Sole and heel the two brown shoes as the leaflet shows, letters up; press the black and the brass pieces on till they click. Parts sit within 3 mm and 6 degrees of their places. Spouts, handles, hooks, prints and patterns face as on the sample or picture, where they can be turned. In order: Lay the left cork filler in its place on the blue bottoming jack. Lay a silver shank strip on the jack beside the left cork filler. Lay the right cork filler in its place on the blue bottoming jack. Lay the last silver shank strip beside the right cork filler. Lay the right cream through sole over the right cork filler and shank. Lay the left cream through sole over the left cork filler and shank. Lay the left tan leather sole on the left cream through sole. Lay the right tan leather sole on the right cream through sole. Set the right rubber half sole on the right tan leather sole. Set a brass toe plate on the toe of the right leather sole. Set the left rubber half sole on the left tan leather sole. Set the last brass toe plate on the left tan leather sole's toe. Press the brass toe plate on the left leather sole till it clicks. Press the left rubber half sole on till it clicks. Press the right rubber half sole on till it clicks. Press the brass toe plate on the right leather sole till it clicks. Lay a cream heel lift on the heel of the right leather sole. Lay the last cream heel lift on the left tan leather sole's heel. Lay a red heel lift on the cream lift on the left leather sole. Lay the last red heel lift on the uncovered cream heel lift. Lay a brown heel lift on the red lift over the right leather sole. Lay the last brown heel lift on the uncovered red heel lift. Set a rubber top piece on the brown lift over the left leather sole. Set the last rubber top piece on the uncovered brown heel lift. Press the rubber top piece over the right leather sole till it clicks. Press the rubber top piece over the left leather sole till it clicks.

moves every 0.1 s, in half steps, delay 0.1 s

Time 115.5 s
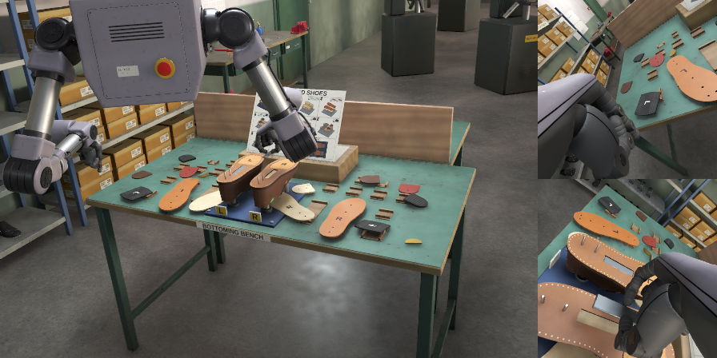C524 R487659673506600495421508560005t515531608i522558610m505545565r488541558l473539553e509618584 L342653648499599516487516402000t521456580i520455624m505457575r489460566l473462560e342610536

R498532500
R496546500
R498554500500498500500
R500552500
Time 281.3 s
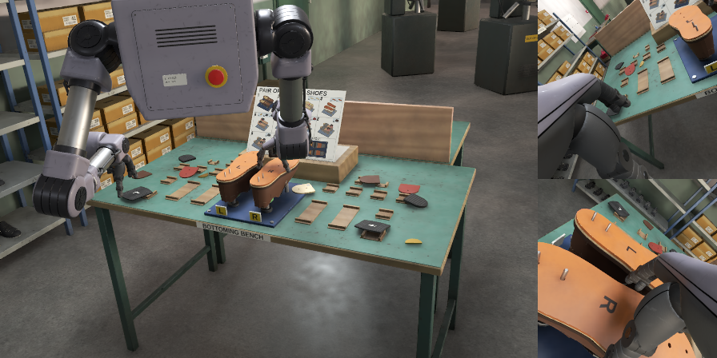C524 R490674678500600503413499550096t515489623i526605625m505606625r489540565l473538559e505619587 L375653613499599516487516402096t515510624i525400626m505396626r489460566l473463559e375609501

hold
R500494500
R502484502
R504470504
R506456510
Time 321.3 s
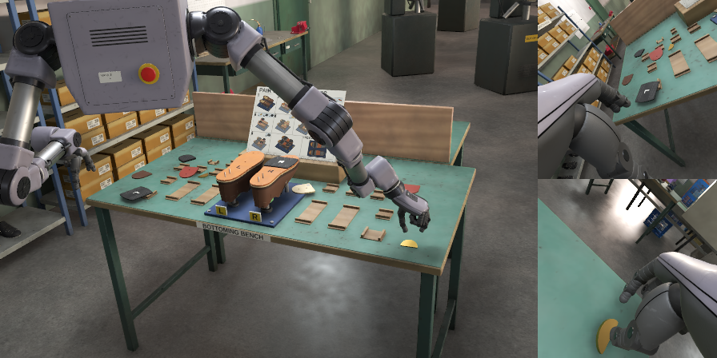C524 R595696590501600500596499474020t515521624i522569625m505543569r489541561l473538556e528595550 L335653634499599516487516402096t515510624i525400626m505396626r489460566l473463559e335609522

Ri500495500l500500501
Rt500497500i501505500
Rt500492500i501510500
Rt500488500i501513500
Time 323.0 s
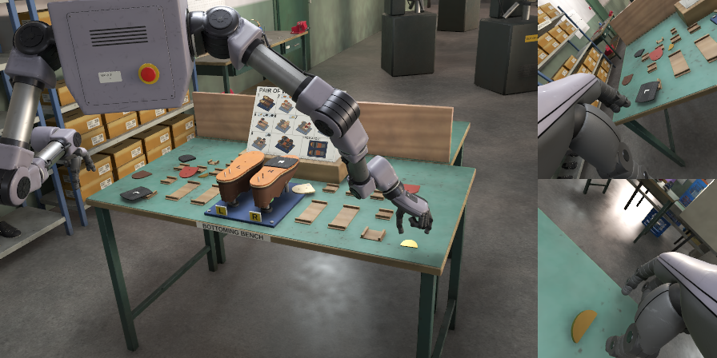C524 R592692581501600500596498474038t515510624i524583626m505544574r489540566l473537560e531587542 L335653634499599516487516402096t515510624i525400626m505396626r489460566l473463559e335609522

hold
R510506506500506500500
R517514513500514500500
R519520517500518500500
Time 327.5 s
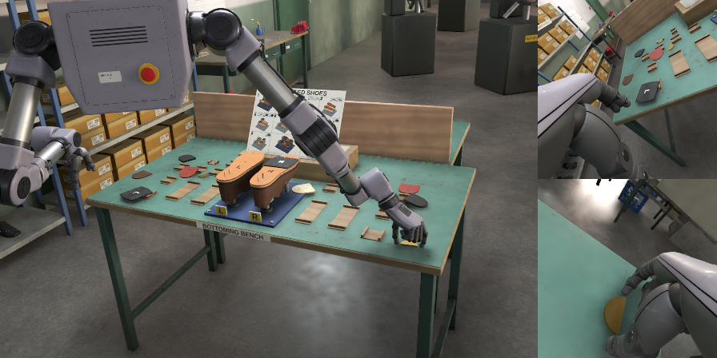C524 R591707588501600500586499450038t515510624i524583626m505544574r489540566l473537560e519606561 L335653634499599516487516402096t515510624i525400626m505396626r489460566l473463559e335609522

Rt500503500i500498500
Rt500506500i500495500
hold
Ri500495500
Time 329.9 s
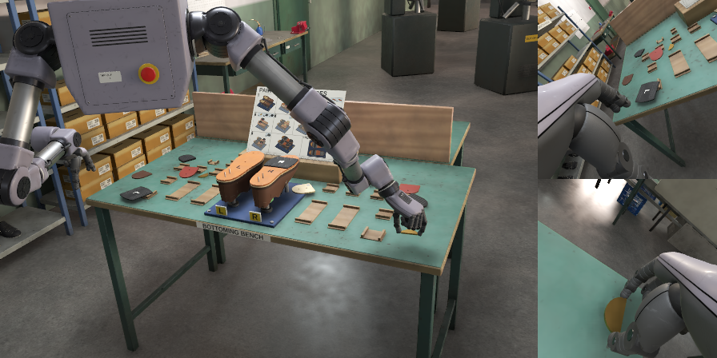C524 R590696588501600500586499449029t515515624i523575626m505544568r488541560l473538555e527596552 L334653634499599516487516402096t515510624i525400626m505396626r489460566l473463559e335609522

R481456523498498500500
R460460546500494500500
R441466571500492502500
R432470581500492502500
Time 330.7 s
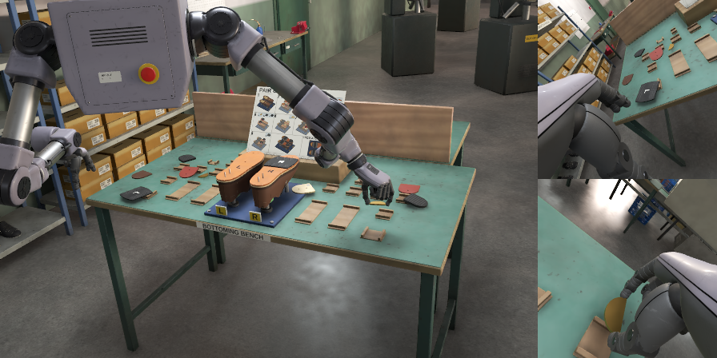C524 R567680616501600500591499459029t515515624i523575626m505544568r488541560l473538555e527597554 L335653634499599516487516402096t515510624i525400626m505396626r489460566l473463559e335609522

R430476585500490500500
R426476587500490500500
R426474589502490500500
R428474587502492500500
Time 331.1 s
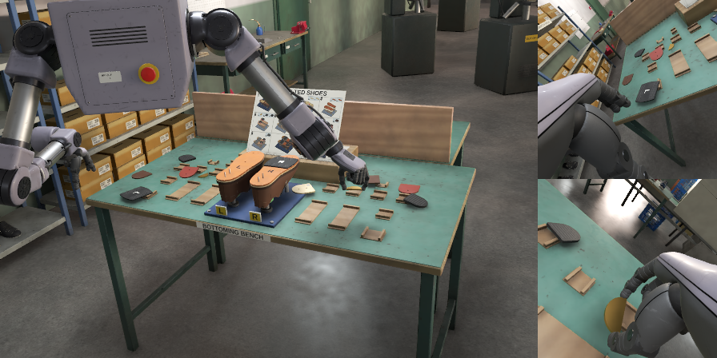C524 R553676633501600501594499465029t515515624i523575626m505544568r488541560l473538555e518607560 L335653634499599516487516402096t515510624i525400626m505396626r489460566l473463559e335609522

R428476585500490502500
R426476589500490502500
R428476587500490500500
R428474587502490500500
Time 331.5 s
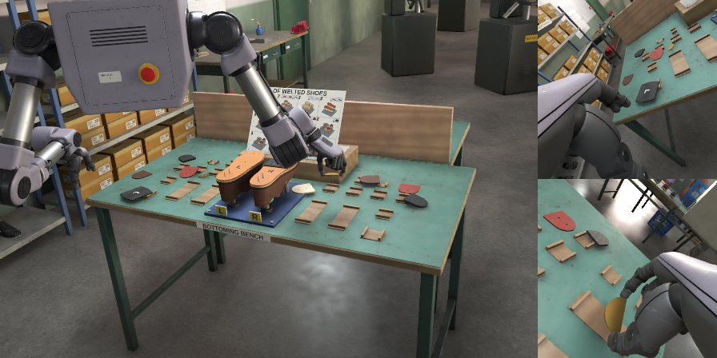C524 R538670651500600501596500472029t515515624i523575626m505544568r488541560l473538555e503618575 L335653634499599516487516402096t515510624i525400626m505396626r489460566l473463559e335609522

R426476587502490500500
R428476585500492500500
R428476587500490500500
R426476589502490500500
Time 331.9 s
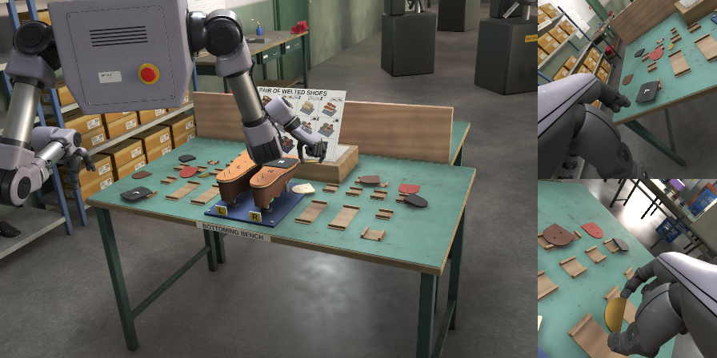C524 R522665670500600501598500479029t515515624i523575626m505544568r488541560l473538555e486622592 L335653634499599516487516402096t515510624i525400626m505396626r489460566l473463559e335609522

R428480585502490500500
R428482587502490500500
R434484581502492500500
R443488568500494502500
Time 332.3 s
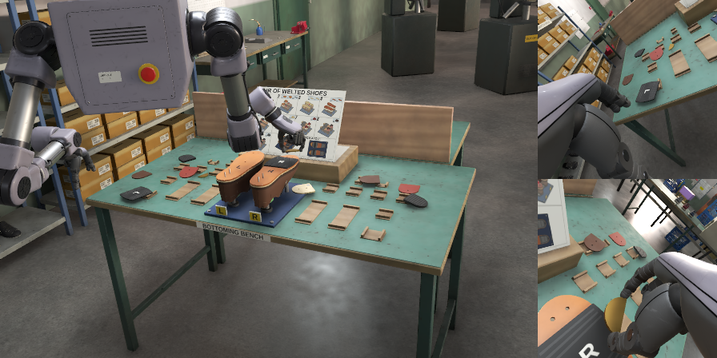C524 R506660689500600502599500486029t515515624i523575626m505544568r488541560l473538555e471618609 L334653634499599516487516402096t515510624i525400626m505396626r489460566l473463559e335609522

R456492552500494502500
R468494537502494500500
R485496519
hold
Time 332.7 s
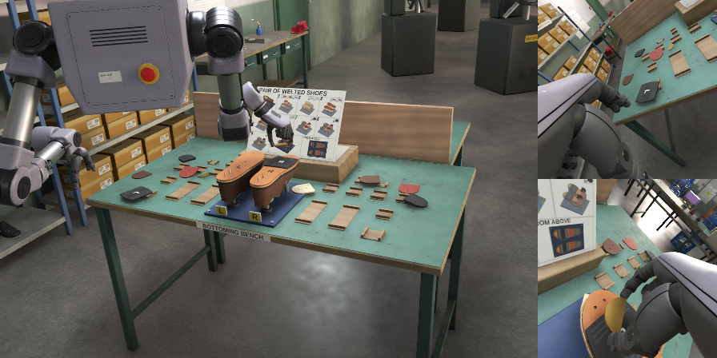C524 R497659699500600502600501490029t515515624i523575626m505544568r488541560l473538555e463613619 L335653634499599516487516402096t515510624i525400626m505396626r489460566l473463559e335609522

R500500500
hold
hold
hold
B502502498
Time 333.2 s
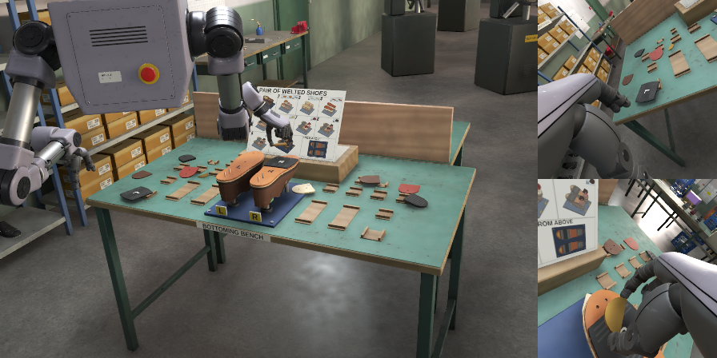C524 R497659700500600502600501490029t515515624i523575626m505544568r488541560l473538555e463613620 L335653634499599516487516402096t515510624i525400626m505396626r489460566l473463559e335609522

B506508491
B513517480
B521526470
B528534461
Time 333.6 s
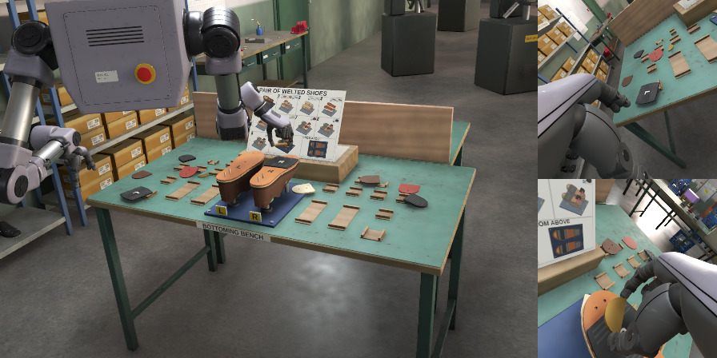C524 R498659699500600502599501488029t515515624i523575626m505544568r488541560l473538555e461613620 L333653638500599516484516402096t515510624i525400626m505396626r489460566l473463559e330609526

B534540453
B537544447
B541548442
B543551440
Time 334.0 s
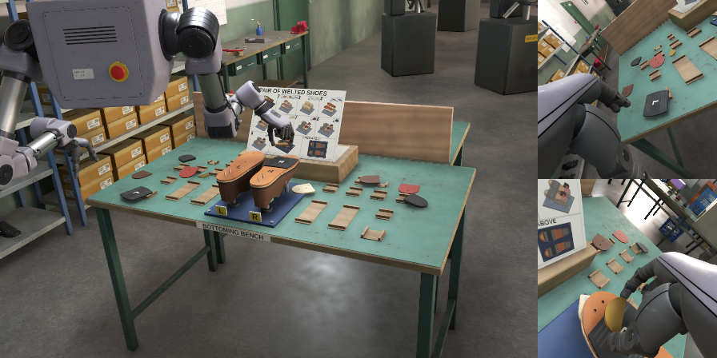C524 R499659700500600503597501474029t515515624i523575626m505544568r488541560l473538555e452613626 L328653661502599516471516405096t515510624i525400626m505396626r489460566l473463559e310609551

B543551441
B542549441
B540546444
B536542449
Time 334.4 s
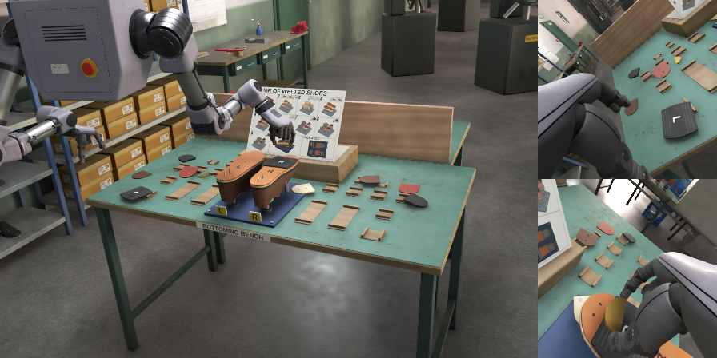C524 R500659700500600503591501458029t515515624i523575626m505544568r488541560l473538555e441613636 L324653693504599515455516412096t515510624i525400626m505396626r489460566l473463559e287609587

B532538456
B525531464
B519523472
B511514483
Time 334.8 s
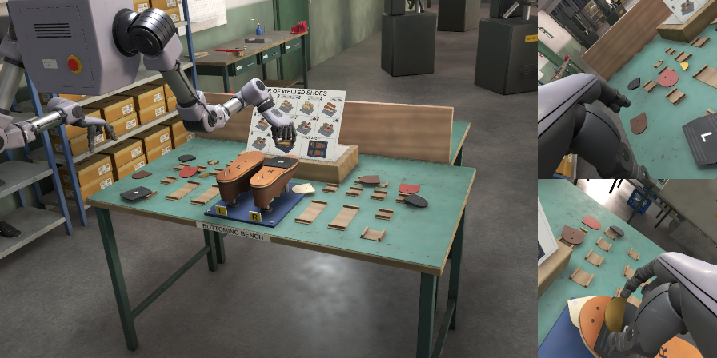C524 R501659700501600503584501445029t515515624i523575626m505544568r488541560l473538555e434613645 L326653717507599515443516419096t515510624i525400626m505396626r489460566l473463559e275609618

B505506493
hold
hold
hold
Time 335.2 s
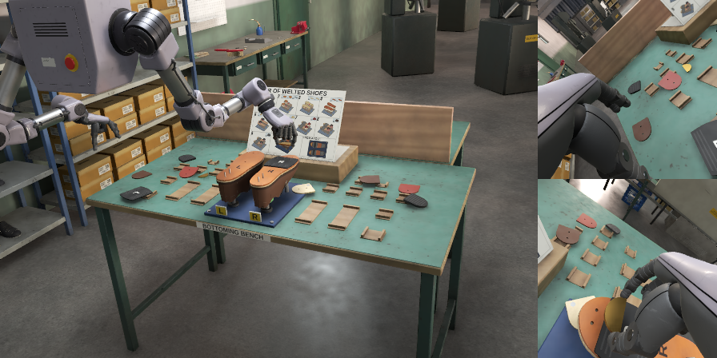C524 R501659700501600502582501443029t515515624i523575626m505544568r488541560l473538555e432613647 L327653722507599514441516421096t515510624i525400626m505396626r489460566l473463559e273609625

hold
R502516496500502500500
R504532490
R502540490500502500500
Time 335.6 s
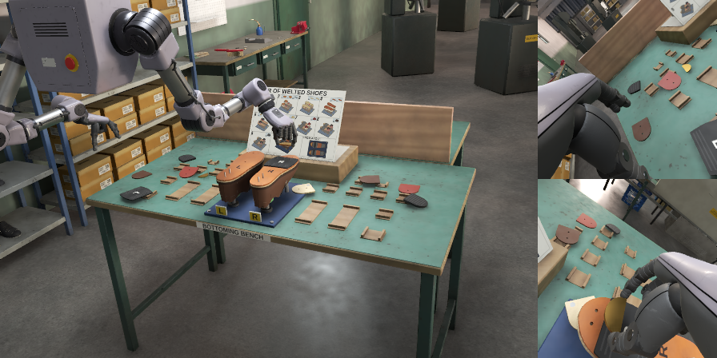C524 R502660700501600502582501442029t515515624i523575626m505544568r488541560l473538555e432613647 L327653722507599515441516421096t515510624i525400626m505396626r489460566l473463559e273609624

R500538496
R500524502
hold
hold
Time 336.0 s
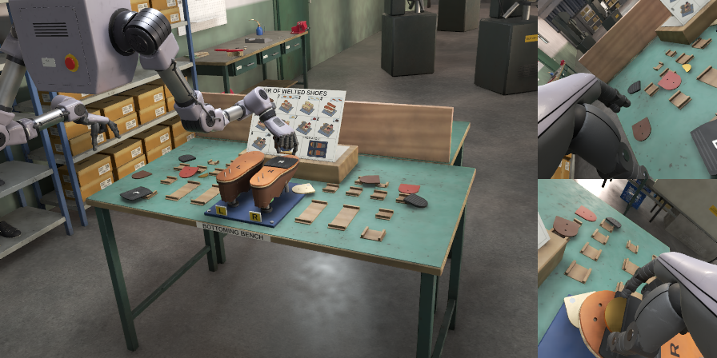C524 R502667699501600502581501442029t515515624i523575626m505544568r488541560l473538555e433613646 L327653722507599514441516421096t515510624i525400626m505396626r489460566l473463559e273609624

hold
R502504502
R506508506502500498500
R508508508504500498500
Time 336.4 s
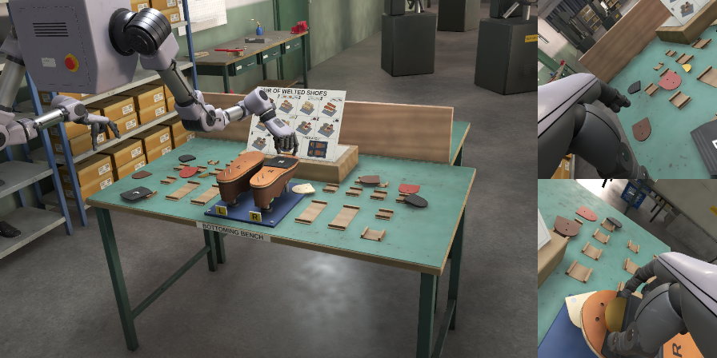C524 R502668699501600502581501442029t515515624i523575626m505544568r488541560l473538555e433613647 L327653722507599514441516421096t515510624i525400626m505396626r489460566l473463559e273609624

R508510508506500498500
R508512508506500496500
R506512508
R504510506502500498500
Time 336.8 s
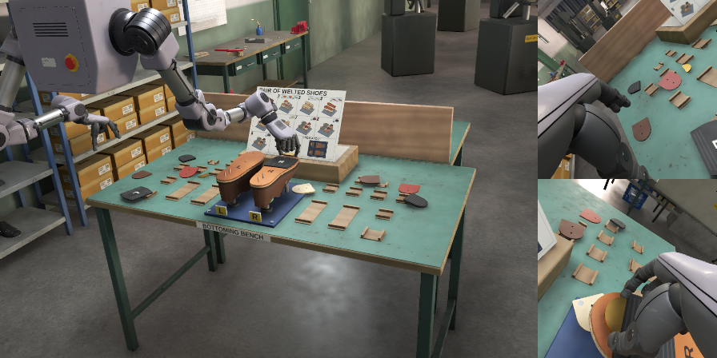C524 R504670701503600506581501442029t515515624i523575626m505544568r488541560l473538555e434612647 L327653722507599514441516421096t515510624i525400626m505396626r489460566l473463559e273609624

R502506502
hold
R502502500
hold
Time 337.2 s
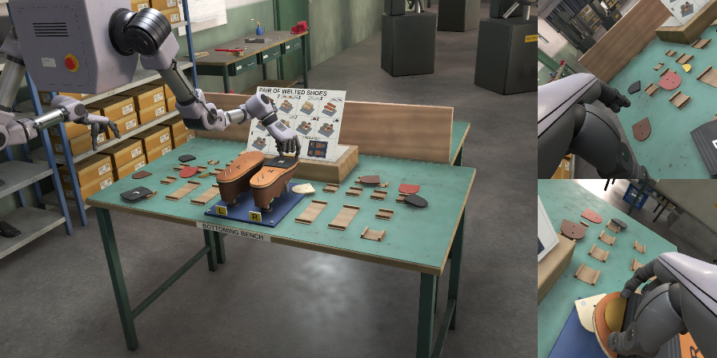C524 R504672702503600507581501442029t515515624i523575625m505544568r488541560l473538555e434612648 L327653722507599514441516421096t515510624i525400626m505396626r489460566l473463559e273609624

hold
R498500502
hold
hold
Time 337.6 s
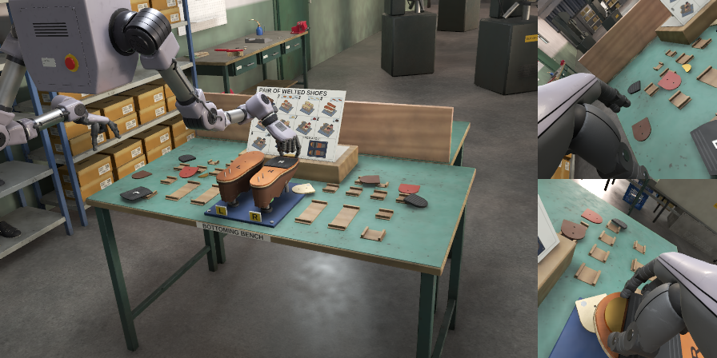C524 R504672702504600507581501442029t515515624i523575625m505544568r488541560l473538555e434612648 L327653722507599514441516421096t515510624i525400626m505396626r489460566l473463559e273609624

R498500500
R498500498
hold
R500500498
R502500498
hold
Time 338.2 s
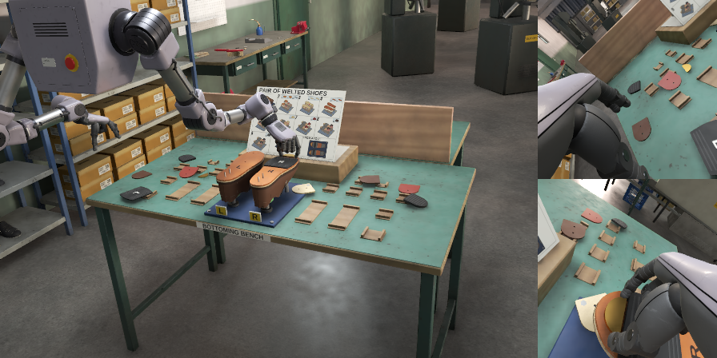C524 R504672702503600507581501442029t515515624i523575625m505544568r488541560l473538555e434612648 L327653722507599514441516421096t515510624i525400626m505396626r489460566l473463559e273609624

R502500500
hold
Rt501504500i500496500
Rt500501500i500499500
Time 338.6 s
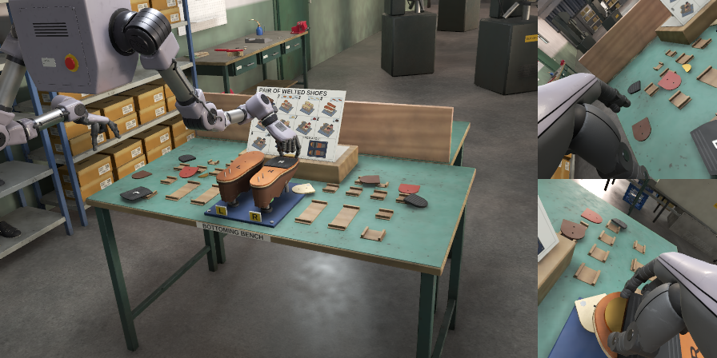C524 R504672702503600507581501442029t515515624i523575625m505544568r488541560l473538555e434612648 L327653722507599515441516421096t515510624i525400626m505396626r489460566l473463559e273609624

Rt500499500i500501500
hold
Rt500499500i500501500
Rt500499500i500501500
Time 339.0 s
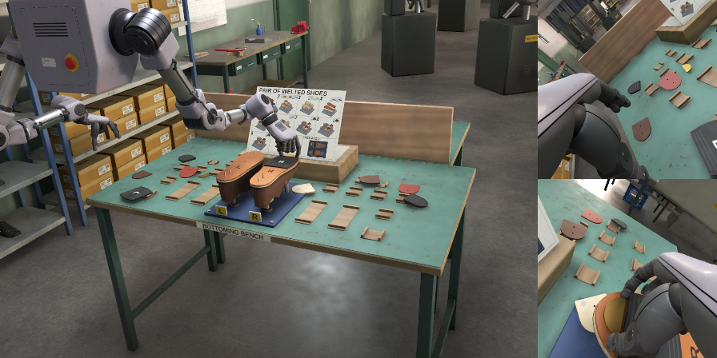C524 R504672702504600507581501442031t515514625i523576626m505544568r488541560l473538555e434612648 L327653722507599515441516421096t515510624i525400626m505396626r489460566l473463559e273609624

Ri500502500
hold
R500498500
Rt500496500i500505500m500500501r500500501l500500501
R500496500m500500503r500499503l500499503
R498490500t500497500m500500505r500499504
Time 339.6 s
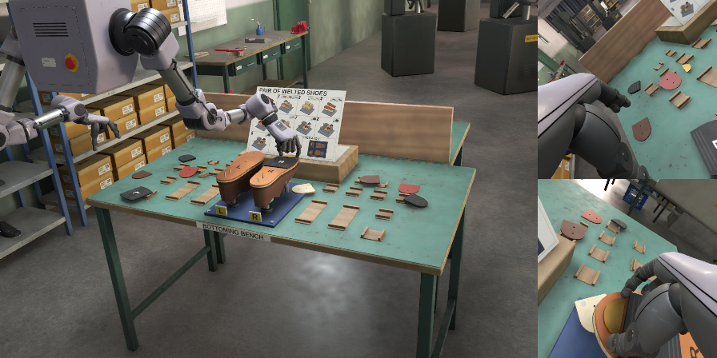C524 R504671702504600507581501442034t515512625i523579626m505544568r488541560l473538555e434612648 L327653722507599514441516421096t515510624i525400626m505396626r489460566l473463559e273609624

R498484500i500502500r500499504l500499503
R494476494m500500503r500500503l500500502
R489470483
R485468477m500500501
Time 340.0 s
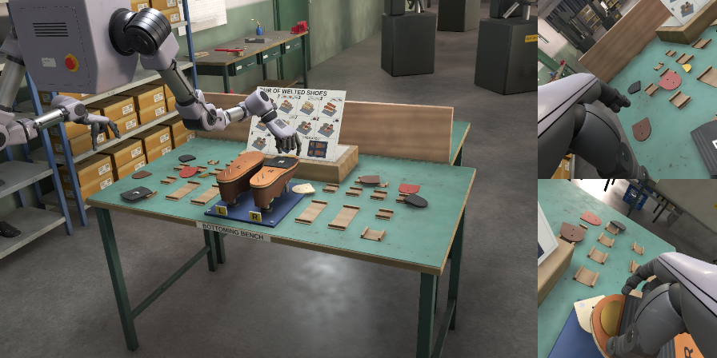C524 R504667701504600507581501442039t515509624i524583626m505544573r489540565l473537559e432614645 L327653722507599515441516421096t515510624i525400626m505396626r489460566l473463559e273609624

R483470477
R485472479
R489478483
R494488492
